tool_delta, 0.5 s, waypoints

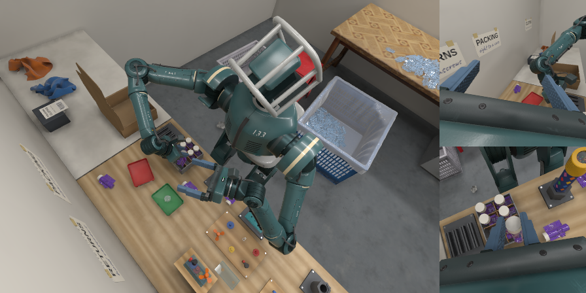R -56 921 479, 53 79 31, 53 -2 -85, 26. L -19 665 269, -95 7 30, 31 34 89, 110. Base. Camera 1098, 10 87 49, 99 -11 0

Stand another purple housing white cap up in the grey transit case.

R495483512517510480474 L500500500
